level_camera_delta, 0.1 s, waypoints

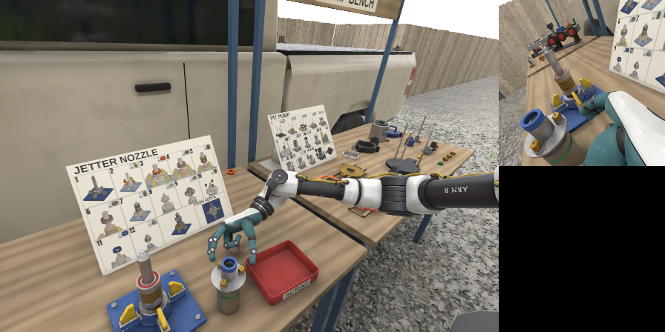R -20 485 426, -7 50 -87, -100 0 8, 84, tips 15 -3 124, 23 96 125, 6 96 126, -10 40 62, -22 40 56. Base. Camera 1377, 2 47 88, 100 -5 0

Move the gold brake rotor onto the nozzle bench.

R495471521500500500498t500501500i500499500m500500500r500500502l501500502 B500500500
